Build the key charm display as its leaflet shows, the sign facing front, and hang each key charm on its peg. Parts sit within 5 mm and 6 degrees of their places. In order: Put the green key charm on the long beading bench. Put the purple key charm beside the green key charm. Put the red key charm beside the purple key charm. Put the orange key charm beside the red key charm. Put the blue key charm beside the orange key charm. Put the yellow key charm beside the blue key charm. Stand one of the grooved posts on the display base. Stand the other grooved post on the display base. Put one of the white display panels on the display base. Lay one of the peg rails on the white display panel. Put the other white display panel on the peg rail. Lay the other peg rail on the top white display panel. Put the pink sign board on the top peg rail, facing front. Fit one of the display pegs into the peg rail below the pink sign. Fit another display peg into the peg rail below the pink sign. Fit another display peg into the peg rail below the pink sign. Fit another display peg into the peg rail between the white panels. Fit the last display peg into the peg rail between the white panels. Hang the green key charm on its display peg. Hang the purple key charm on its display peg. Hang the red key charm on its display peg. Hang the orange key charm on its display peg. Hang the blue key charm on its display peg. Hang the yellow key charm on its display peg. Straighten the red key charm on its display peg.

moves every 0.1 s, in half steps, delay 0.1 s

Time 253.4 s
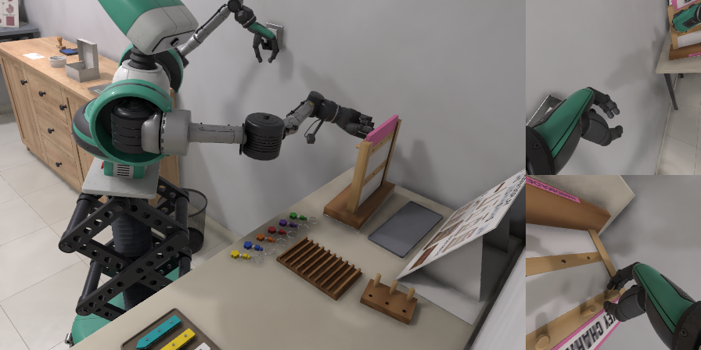C531 R596624530585499447544558569022t515528624i524565625m506565625r490540563l478539556e506601467 L509598629507600498401507492021t515471624i524435625m507435625r490460566l478461559e420609638

R486498509r500500502
R478498516r500500502l500500502
R465496515503502501500l500500502
R453496506505504502500r500500501
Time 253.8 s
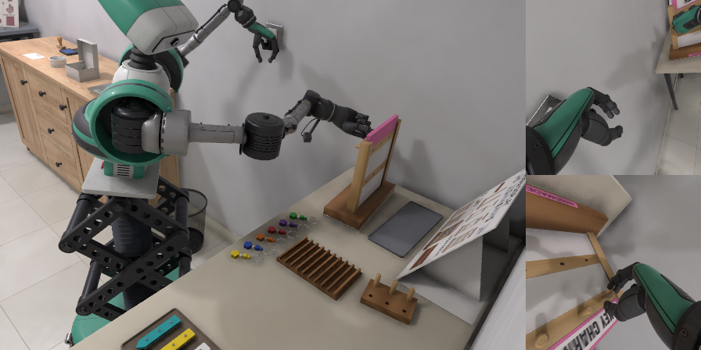C531 R592624532585499447544557569022t515528624i523565625m506565625r490541565l478539559e505601468 L509598629507600498401507492021t515471624i524435625m507435625r490460566l478461559e420609638

R442494485510506503500
R433492460515510505500e505496441
R429488432520512508500e503494418
R424484410522516509500
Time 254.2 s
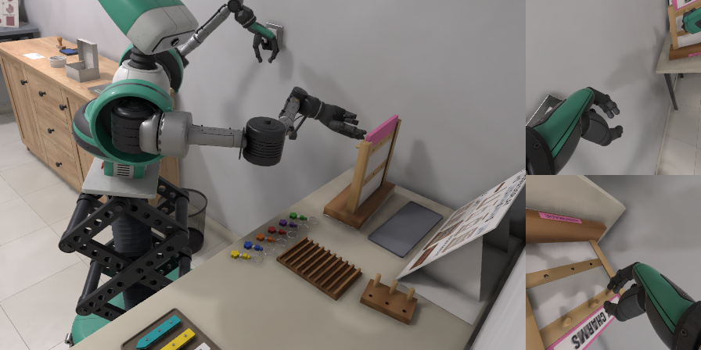C531 R579622525582508443546552572022t515528624i523565625m506565625r490541566l478539559e506601456 L509598629507600498401507492021t515471624i524435625m507435625r490460566l478461559e420609638

R422484398525518510500
R420486395526518512500
R424488393527518512500
R430490393527520512500
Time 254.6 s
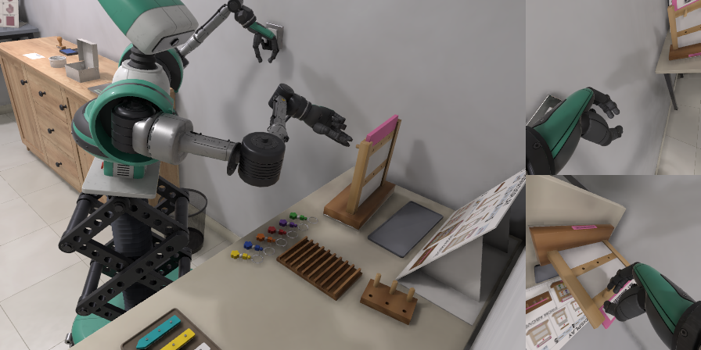C531 R563620504574525438550542576022t515528624i523565625m506565625r490541566l478539559e503603435 L509598629508600498401507492021t515471624i524435625m507435625r490460566l478461559e420609638

R449496391530522513500e459504402
R472508391535524515500e451504405
R499520390540526518500e443508410
R525532391545528520500e440510420
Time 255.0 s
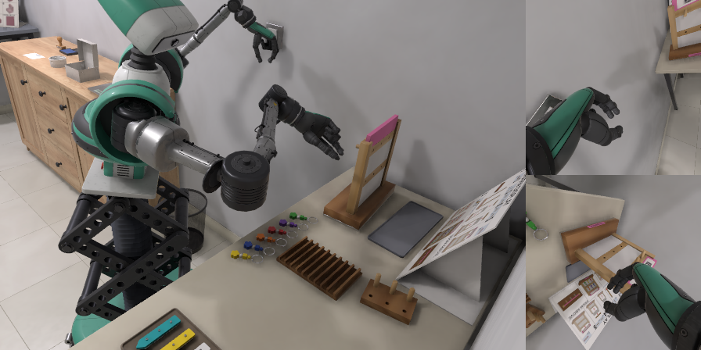C531 R556622483561547436557530577022t515528624i523565625m506565625r490541566l478539559e493604415 L509598629508600498401507492021t515471624i524435625m507435625r490460566l478461559e420609638

R543540389547530519500e439508430
R554546390548532521500e443510440
R558544388550530521500e446504449
R558546388550530521500e454500459
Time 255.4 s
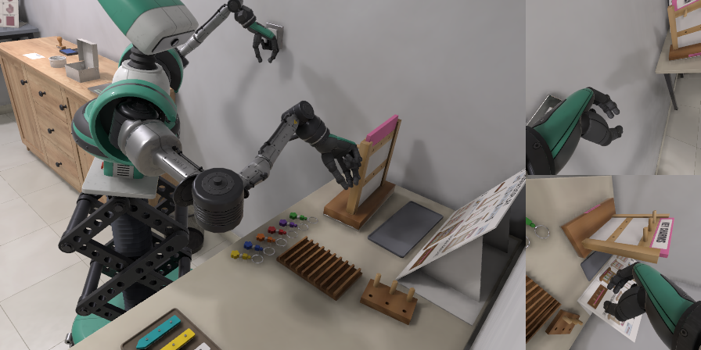C531 R565632461539575446569514570022t515528624i523565625m506565625r490541566l478539559e482606402 L509598629508600498401507492021t515471624i524435625m507435625r490460566l478461559e420609638

R558548388549530519500
R558548388549530519500
R557550386549530519500
R557548386549530519500
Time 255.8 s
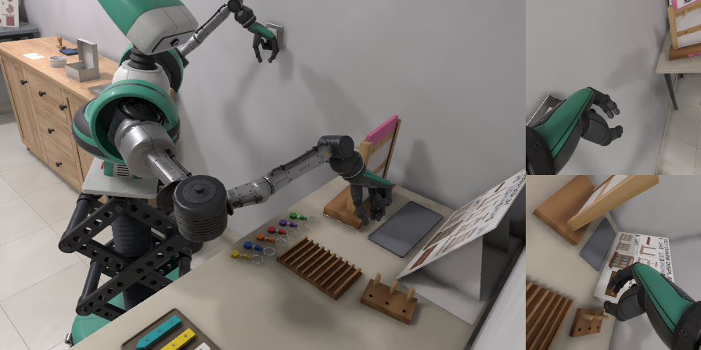C531 R577643439518594470582503557022t515528624i523565625m506565625r490541566l478539559e477607398 L509598629508600498401507492021t515471624i524435625m507435625r490460566l478461559e420609638

R554550396546528516500
R546554409541524513500
R535554430531518510500
R523550451522512507500
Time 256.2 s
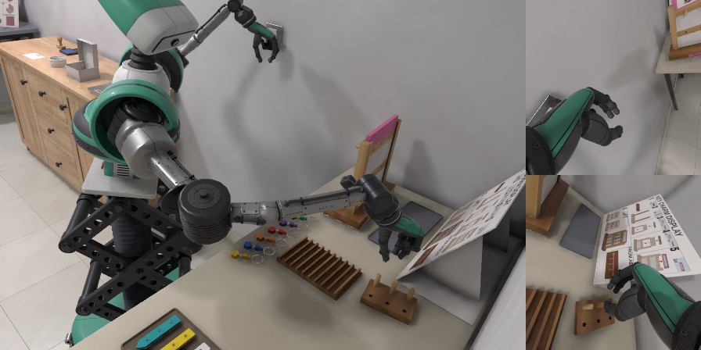C531 R586654421504600496591498542022t515528624i523565625m506565625r490541566l478539559e480610402 L509598629508600498401507492021t515471624i524435625m507435625r490460566l478461559e420609638

R514538474512508504500
R507526489
R501514497
hold
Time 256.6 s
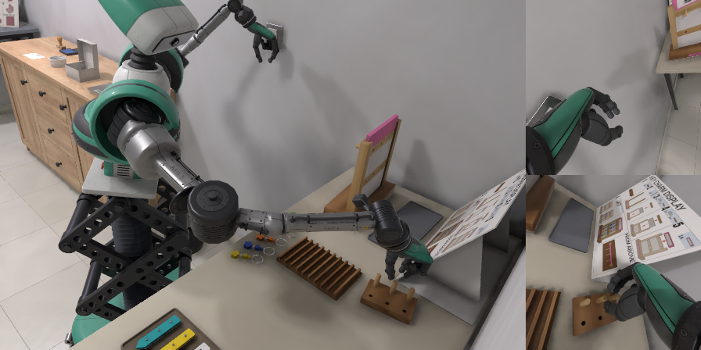C531 R588660418501600502592498539022t515528624i523565625m506565625r490541566l478539559e482612404 L509598629507600498401507492021t515471624i524435625m507435625r490460566l478461559e420609638

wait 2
R500500500
hold
R500506500499500503500
R500516500
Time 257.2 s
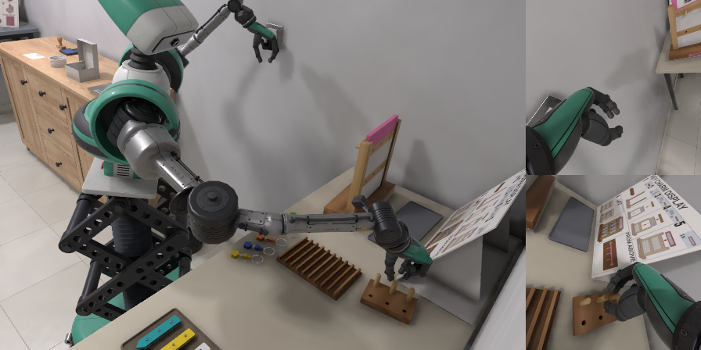C531 R588660418501600501592498539022t515528624i523565625m506565625r490541566l478539559e482613405 L509598629507600498401507492021t515471624i524435625m507435625r490460566l478461559e420609638

R499530503497500503500
R499540503
R498534501498502501500
R500522500
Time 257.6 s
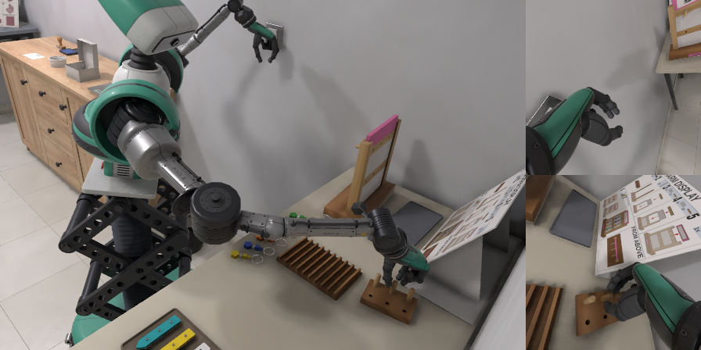C531 R588667418500600500592500539022t515528624i523565625m506565625r490541566l478539559e483615406 L509598629507600498401507492021t515471624i524435625m507435625r490460566l478461559e420609638

R500508500
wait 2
Rt500502500i500497500m500498500
Rt500505500i500495500m500496500
Ri500495500m500496500
